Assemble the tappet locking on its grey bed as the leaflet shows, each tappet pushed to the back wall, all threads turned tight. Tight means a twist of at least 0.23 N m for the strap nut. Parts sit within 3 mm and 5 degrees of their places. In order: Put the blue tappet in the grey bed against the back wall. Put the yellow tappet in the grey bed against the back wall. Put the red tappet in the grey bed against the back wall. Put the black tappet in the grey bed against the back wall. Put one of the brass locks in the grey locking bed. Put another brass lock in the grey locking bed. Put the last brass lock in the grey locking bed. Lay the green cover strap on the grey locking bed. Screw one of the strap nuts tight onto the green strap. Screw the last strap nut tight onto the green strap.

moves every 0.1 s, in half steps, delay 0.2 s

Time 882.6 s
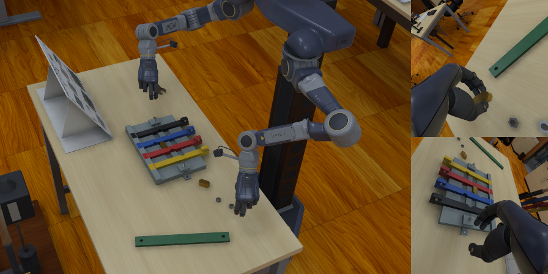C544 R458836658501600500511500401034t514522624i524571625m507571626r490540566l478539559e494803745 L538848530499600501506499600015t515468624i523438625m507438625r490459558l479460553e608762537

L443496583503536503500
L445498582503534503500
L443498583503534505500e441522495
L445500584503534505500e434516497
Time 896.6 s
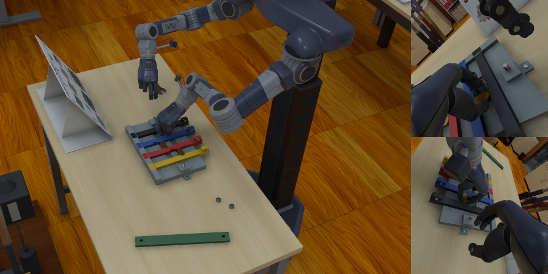C544 R457836659501600500511500401034t514522624i524571625m507571626r490540566l478539559e494803745 L473858627500600500588500547015t516469624i524439625m507439625r490457556l478459551e525784570

Lt500501500i500499500m500499500
Lt500502500i500498500m500498500
L502500500t500503500i500496500m500497500
Lt500503500i500496500m500496500
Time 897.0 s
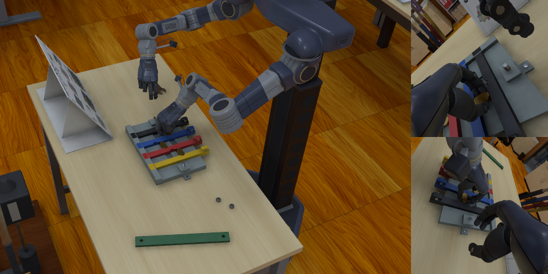C544 R457836659501600500511500401034t514522624i524571625m507571626r490540566l478539559e494803745 L473858627500600500588500547018t516471624i524438625m507438625r490457556l478459551e525784570

Lt500512500i500487500m500488500r500502504l500500503
Lt500517500i500486500m500487500l500501503
Lt500517499i500486500m500490500r500502507l501502506
Lt499505500i499491500r500500504l500501503
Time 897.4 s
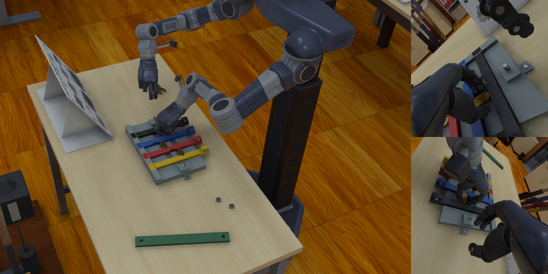C544 R457836659501600500511500401034t514522624i524571625m507571626r490540566l478539559e494803745 L473858627500600500588500547034t516478624i524429625m507429625r490458558l478459553e525784570

Lt499498500i499494500r500500502l500500503
Li500501500r500500502l500500502
L504496499i500504500m499499500
L504488499m499498500r500500502
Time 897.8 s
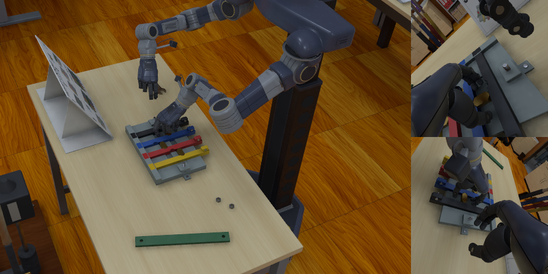C544 R457836659501600500511500401034t514522624i524571625m507571626r490540566l478539559e494803745 L473858627500600500588500547052t515487624i523417625m507423625r490459563l478460557e525784570

L503476495500498500500m500499500r500500502l501500501
L505464485500496500500
L507458468500492500500
L511460440500484500500l500501501e520474461
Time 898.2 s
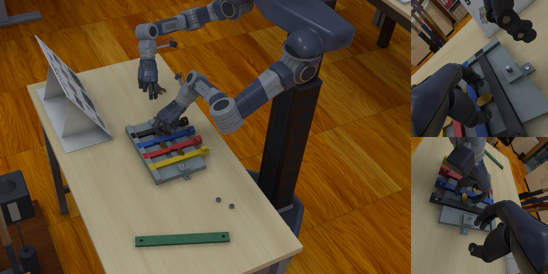C544 R457836659501600500511500401034t514522624i524571625m507571626r490540566l478539559e494803745 L474854626501600500588500548049t515485624i524421625m506421625r490459565l479460559e525783569

L516466416500476500500e532476450
L517480402500472500500e545488445
L519492395500472500500e551492445
L519498395500470500500e552490449
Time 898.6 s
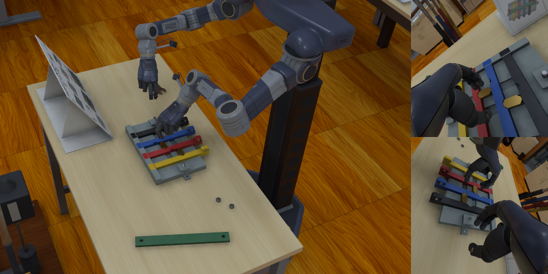C544 R457836659501600500511500401034t514522624i524571625m507571626r490540566l478539559e494803745 L476846612500600500580500560049t515485624i524422625m506421625r490459566l479461560e530778560

L519500395500470500500e553492455
L519500393498470500500e554494459
L519498393498470500500e553492463
L517498396500470500500e554494467
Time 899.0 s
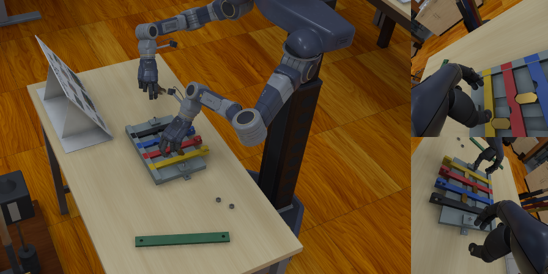C544 R457836659501600500511500401034t514522624i524571625m507571626r490540566l478539559e494803745 L480846588500600500564500577049t515485624i524422625m506421625r490459566l479461560e542776549

L517500396500470500500e551494472
L519500395500472500500e548494477
L519498393498472500500e545492480
L517498396498470500500e538496485
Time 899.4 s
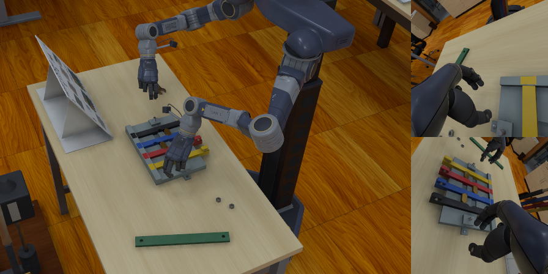C544 R457836659501600500511500401034t514522624i524571625m507571626r490540566l478539559e494803745 L484846565500600500545500589049t515485624i524422625m506421625r490459566l479461560e554775542

L517498396500470500500e532496489
L517498396500470500500e525498492
L519498395498470500500e521496493
L520500397500470500500e515496495
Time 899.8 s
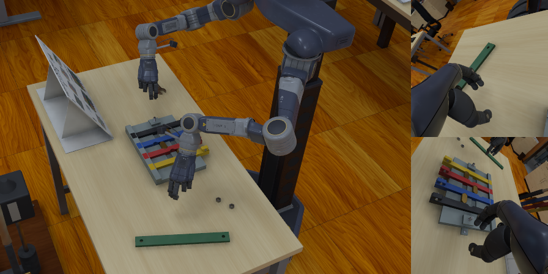C544 R457836659501600500511500401034t514522624i524571625m507571626r490540566l478539559e494803745 L487846541500600500524500597049t515485624i524422625m506421625r490459566l479461560e563774538

L517500396500470500500e508500498
L515502404498474500500e502506502
L516508416498476500500e495506503
L513514440498482500500e491508504
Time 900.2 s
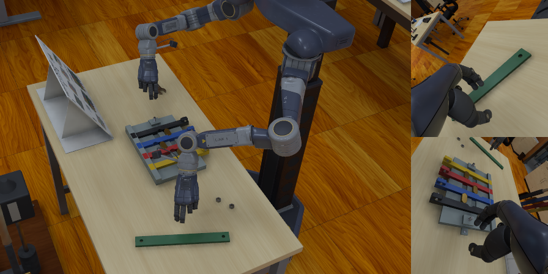C544 R457836658501600500511500401034t514522624i524571625m507571626r490540566l478539559e494803745 L491846517500600500501500600049t515485624i524422625m506421625r490459566l479461560e567773537

L506516464498490500500e489510505
L503510485
hold
L502500502
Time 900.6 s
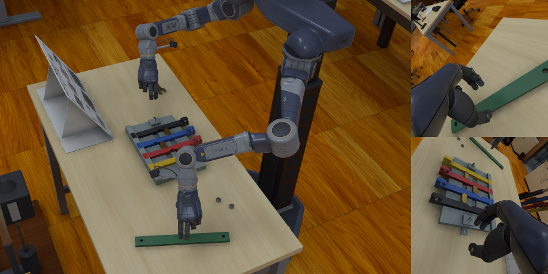C544 R457836658501600500511500401034t514522624i524571625m507571626r490540566l478539559e494803745 L493849505500600500490500599049t515485624i524422625m506421625r490459566l479461560e566775537

hold
hold
L502498502
L502506502
L502520502
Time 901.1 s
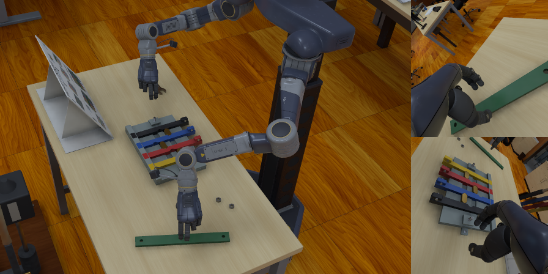C544 R458836659501600500511500401034t514522624i524571625m507571626r490540566l478539559e494803745 L493850505500600500490500599049t515485624i524422625m506421625r490459566l479461560e566775537

L502536502
L502548502500498500500
L502546502
L502534502e490514508
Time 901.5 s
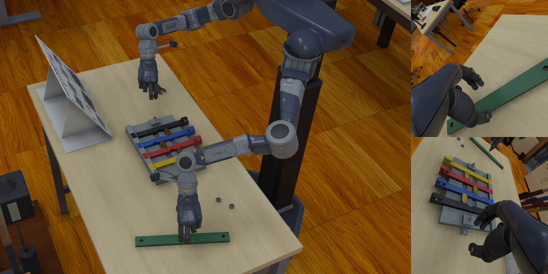C544 R458836659501600500511500401034t514522624i524571625m507571626r490540566l478539559e494803745 L493854505500600500490500599049t515485624i524422625m506421625r490459566l479461560e566778538

L502520502e489504505
L502508502
hold
hold
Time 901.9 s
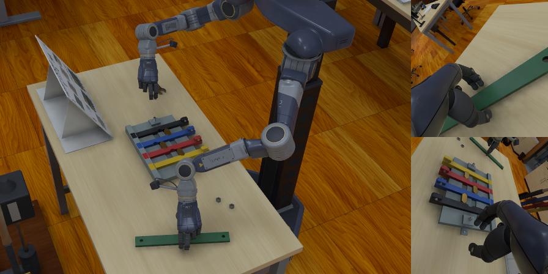C544 R457836658501600500511500401034t514522624i524571625m507571626r490540566l478539559e494803745 L494863505501600500489500599049t515485624i524422625m506421625r490459566l479461560e564782540

hold
hold
L501498504
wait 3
Lt500495500i500505500m500505500
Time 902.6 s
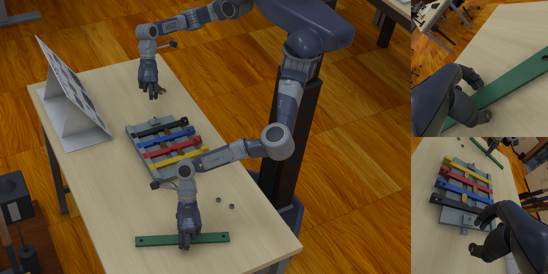C544 R457836659501600500511500401034t514522624i524571625m507571626r490540566l478539559e494803745 L493863506500600500489500599049t515485624i524422625m506421625r490459566l479461560e563782540

hold
Lt500495500i500505500m500505500
Lt500496500i500505500m500505500
Lt500497500i500505500m500505500
Lt500496500i500505500m500505500
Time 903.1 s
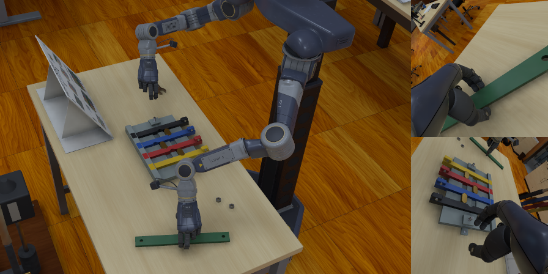C544 R457836659501600500511500401034t514522624i524571625m507571626r490540566l478539559e494803745 L493863506500600500489500599038t515480624i524427625m506427625r490459566l479461560e563782540

Lt500496500i500499500m500499500
Lt501494499i500503499m500503499l500500499
Lt502481495i499510497m499509496r500500498l501499498
Lt503470490i498517495m499516494r500500497l501500497
L500492502t503467488i498518495m499517494l501500497
L502482502t503467488i498519495m500517494r500500497
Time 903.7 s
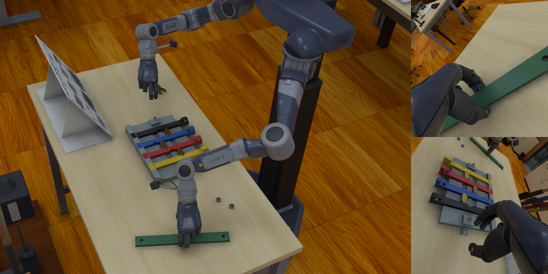C544 R458836659501600500511500401034t514522624i524571625m507571626r490540566l478539559e494803745 L493863506500600500489500599032t515477624i524430625m506430625r490459565l479461559e563782540

L502464502r500500497l501500497
L501448504500502500500
L497438523500508500500r500500497l500500498
L493436553500516500500t504466487l500500498e514468489
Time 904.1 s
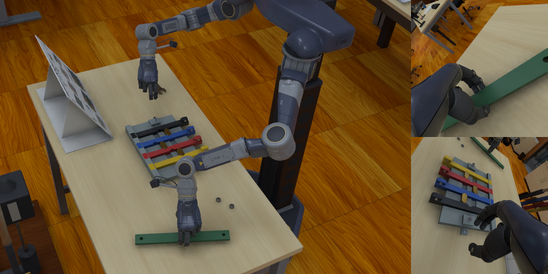C544 R457836658501600500511500401034t514522624i524571625m507571626r490540566l478539559e494803745 L493859506500600500489500599030t515476624i524432625m507431625r490459561l479461556e564780539

L489448580500524500500e506468490
L487470597498530498500r499499498l500499498e499482496
L485486606498534498500e492498502
L483494608500536498500e484500504
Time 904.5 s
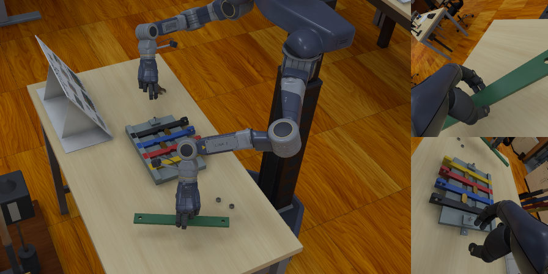C544 R458836658501600500511500401034t514522624i524571625m507571626r490540566l478539559e494803745 L492847516500600500501500600030t515476624i524432625m507431625r491460559l479461553e567774537

L483498608500534498500t505467487r500499499l500499499e477500505
L485498606500534500500e471502509
L485498608500534500500e466502512
L485498608500534498500r500499499l500499500e458502516
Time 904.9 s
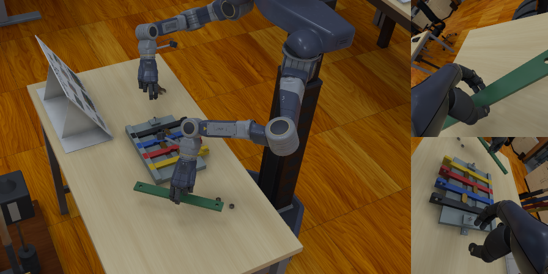C544 R457836659501600500511500401034t514522624i524571625m507571626r490540566l478539559e494804745 L488846540501600498527502596030t515476624i524431625m507431625r490459557l479460552e564773537

L485498608500534498500e455504518
L485498608500534498500e451504521
L485498606500536498500e448504526
L485496606502536498500e447504530
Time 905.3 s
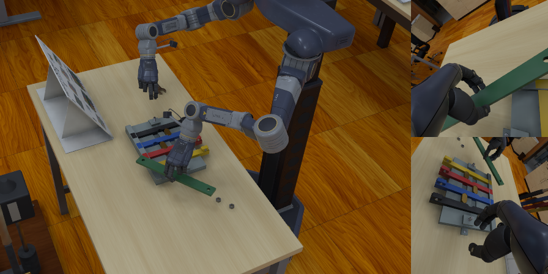C544 R457836659501600500511500401034t514522624i524571625m507571626r490540566l478539559e494803745 L484846564501600497551502586030t515476624i524431626m507431625r490457556l478458551e556774540

L485498606502534498500e448506532
L485498606502534500500e445506539
L486498604502532500500e448504540
L487498595500530500500e452502540
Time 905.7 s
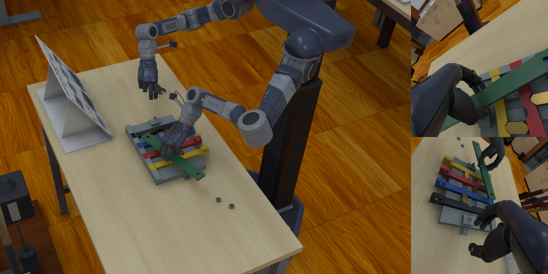C544 R457836659501600500511500401034t514522624i524571625m507571626r490540566l478539559e494803745 L480846587502600496572501569030t515476624i524431626m507431625r490457556l478458551e544775547

L489500578500526500500
L494502555502518500500
L499502531502510500500
L500500510
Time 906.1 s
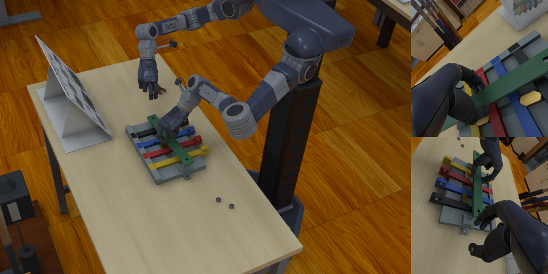C544 R457836659501600500511500401034t514522624i524571625m507571626r490540566l478539559e494803745 L476846608502600496586500551030t516476624i524431626m507431625r490457556l478458551e533776556

hold
hold
hold
hold
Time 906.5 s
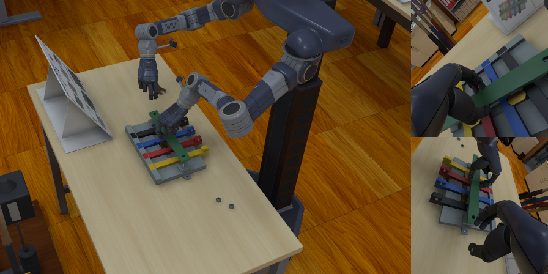C544 R457836659501600500511500401034t514522624i524571625m507571626r490540566l478539559e494803745 L475847612502600496588500547030t516476624i524431626m507431625r490457556l478458551e532777558

hold
L504498499
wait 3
L505500497
L505502495
L505504497
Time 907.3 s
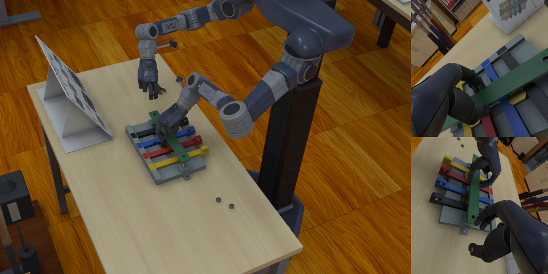C544 R457836659501600500511500401034t514522624i524571625m507571626r490540566l478539559e494803745 L476847612502600496588500547030t516476624i524431626m507431625r490457556l478458551e532777558

L503506497
L500502498
L497498497
L495498497
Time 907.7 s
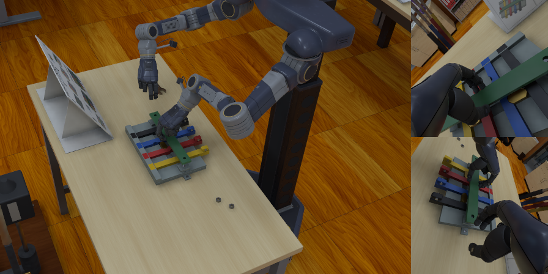C544 R457836659501600500511500401034t514522624i524571625m507571626r490540566l478539559e494803745 L476849611502600496588500547030t516476624i524431626m507431625r490457556l478458551e533778557

L497498497
L502498500
L506500501
hold
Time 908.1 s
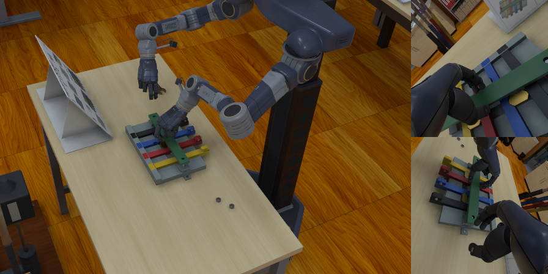C544 R457836659501600500511500401034t514522624i524571625m507571626r490540566l478539559e494803745 L475849611502600496588500547030t515476624i524431626m507431625r490457556l478458551e533778557

hold
hold
L502500500501500504500e502498498
L502504500503502505500e505500495
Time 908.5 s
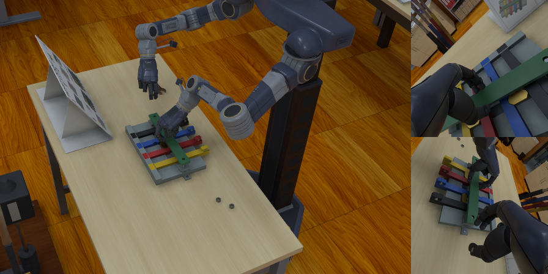C544 R457836659501600500511500401034t514522624i524571625m507571626r490540566l478539559e494803745 L475849611502600496588500547030t516476624i524431626m507431625r490457556l478458551e533778557

L504504499503502505500e509506494
L504504499505500503500e507502494
L504502499e503500497
L504500501500498502500
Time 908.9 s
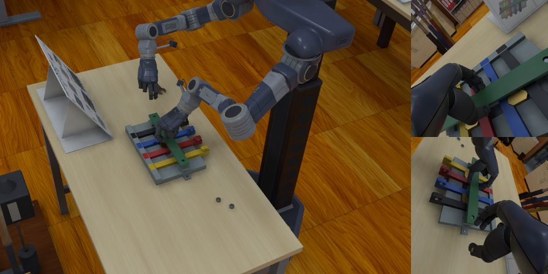C544 R457836659501600500511500401034t514522624i524571625m507571626r490540566l478539559e494803745 L475850611499600498589502546030t516476624i524431626m507431625r490457556l478458551e534779556

L507498503
L507498503500498500500
L504500499
L502504500502500500500
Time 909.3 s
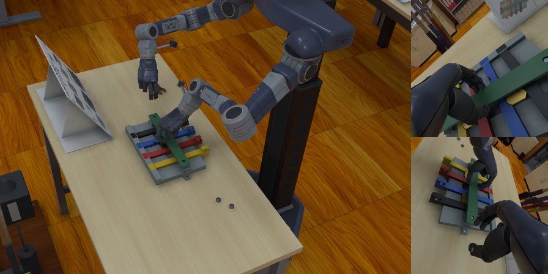C544 R457836659501600500511500401034t514522624i524571625m507571626r490540566l478539559e494803745 L476851611498600499588502547030t516476624i524431626m507431625r490457556l478458551e534779556

L502508498
L502508498
L502506500
L502506500
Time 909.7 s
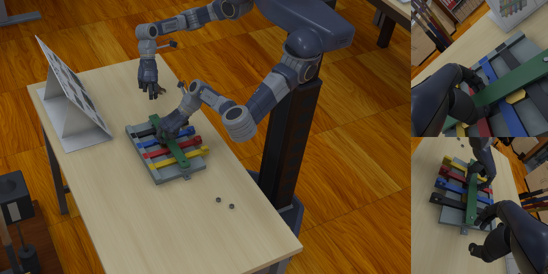C544 R457836659501600500511500401034t514522624i524571625m507571626r490540566l478539559e494803745 L476853611499600500588501547030t516476624i524431626m507431625r490457556l478458551e535780556

L502504500
hold
hold
R497498513 L504498499t503475492i498514496m498513496
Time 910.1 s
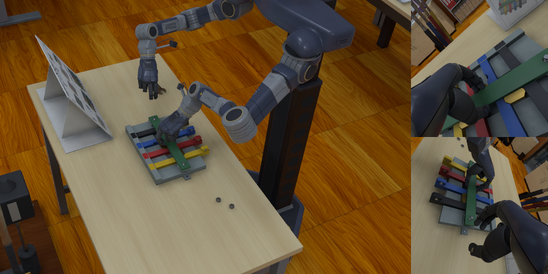C544 R457836659501600500511500401034t514522624i524571625m507571626r490540566l478539559e494803745 L476854611499600500588501547030t516476624i524431626m507431625r490457556l478458551e535781556

R486498530 Lt501491498i499505499m499505499
R476498550 Lt500501500i500499500m500499500
R467498565 L502496502t500502500i500498500m501498500
R462500576e511486522 L502490502t500502500i500497500m501497500
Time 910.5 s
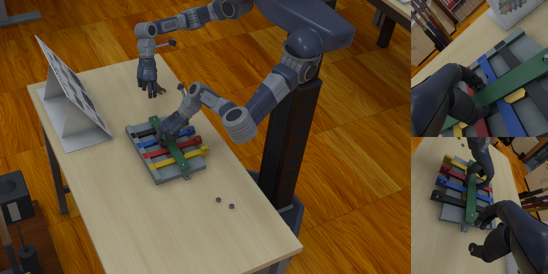C544 R456836662501600500511500401034t514522624i524571625m507571626r490540566l478539559e495803746 L476855611499600500588501547031t515477624i524431626m506431625r490457556l478458551e535781556

R458500585e510482524 L502480502t500503500i500496500m501496500
R454498588e505480521 L502470500t500507500i500493500m500493500r500501502l501502502
R454498588e500480516 L502464498500500498500t500505500m499495500r500502506l501503503
R454498588500500502500e497478515 L502466498r500500505l500502505
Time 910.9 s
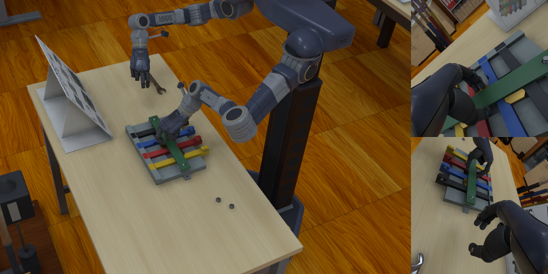C544 R447836678501600500511500401034t514522624i524571625m507571626r490540566l478539559e499801751 L476852611499600500588501547037t515479624i524427626m508427626r490457556l478458551e535780556

R456498586 L502472500r500501503
R460496579 L504482499i499500500r500500502l500500502
R464498568 Lr500500502l501500502
R475498551 Lr500500502
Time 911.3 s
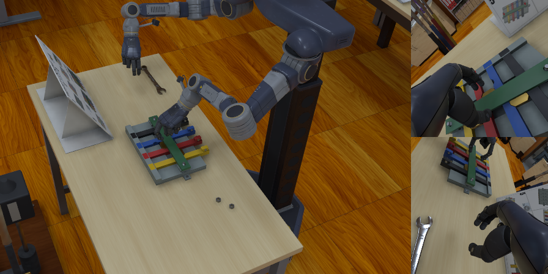C544 R436836698500600499511499401034t514522624i524571625m507571626r490540566l478539559e499796754 L475845611499600500588501547047t515484624i524422626m507422626r490459561l478461556e534777555

R483498535 Lr500500502l501500502
R494498518 Lr500500502l500500502
L502498500r500500502
Lr500501501
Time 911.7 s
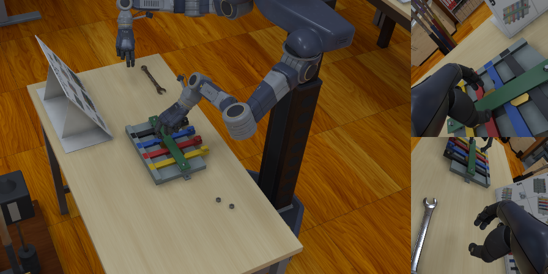C544 R429836710500600499511499401034t514522624i524571625m507571626r490540566l478539559e496793755 L476845611500600500588501547047t515485624i523422626m507422626r490459564l479461558e534776555

Lr500501501
hold
Lt500503501i500496501m499504498
Lt500511501i497487501m498520487
Lt500520500i495479499m499529471
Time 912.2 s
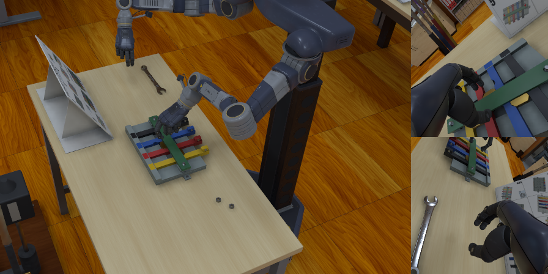C544 R429836711500600500511500401034t514522624i524571625m507571626r490540566l478539559e496793755 L476845611500600500588501547048t515485624i523422626m507422626r490460566l479461559e534776555

Lt500523498i493479497m501527458
Lt500517498i494486497m502513465
Lm501504480
R502498500 Lm500501492
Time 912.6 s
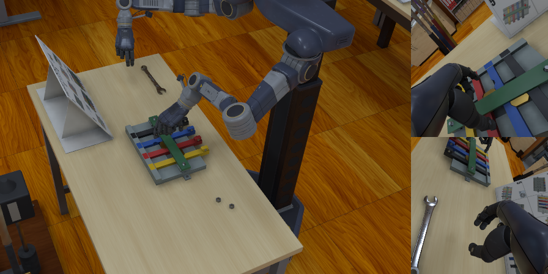C544 R429836711500600500511500401034t514522624i524571625m507571626r490540566l478539559e496793755 L476845611500600500588501547065t515507624i517398625m506455588r490460566l479461559e534776555

hold
hold
L513500487500498500500t500493502i500513502
L525500474500494500500t500489501i500517498e518494482
